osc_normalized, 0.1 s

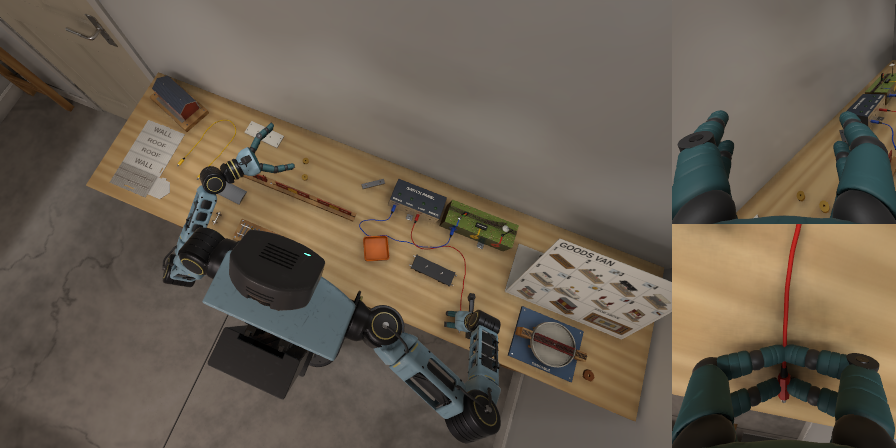R 211 -535 0, 5 1 -100, 28 -96 0, 0, tips 19 -5 108, 19 6 109, -19 10 108, -19 -10 108. L 446 223 304, 80 -59 -7, -58 -74 -35, 112, tips 19 66 131, 19 -66 131, -19 -66 131, -19 66 131. Base. Camera 52 -125 1294, 23 9 -97, 39 -92 1

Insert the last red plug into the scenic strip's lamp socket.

[0.004, 0.001, 0.067, -0.029, -0.011, 0.037, 1.00, 0.000, 0.000, 0.000, 0.000, 0.000, 0.000, 0.000, 0.000, 0.000, 0.000, 0.000, 0.000, 0.000, 0.000, 0.000, 0.000, 0.000, 0.000, -1.00, 0.000, 0.000, 0.000, 0.000, 0.000, 0.000, 0.000, 0.000, 0.000, 0.000, 0.000, 0.000, 0.000, 0.000, 0.000]
